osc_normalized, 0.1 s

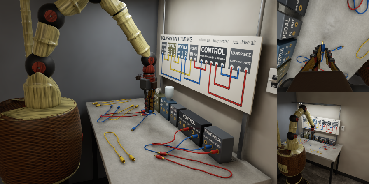R 572 -5 111, 4 3 -100, -89 -46 -5, 13. Base. Camera 128 -1084 516, 32 91 -26, 94 -33 2

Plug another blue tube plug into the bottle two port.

[0.054, 0.055, 0.007, 0.016, -0.007, 0.237, 1.00, 0.000, 0.000, 0.000]
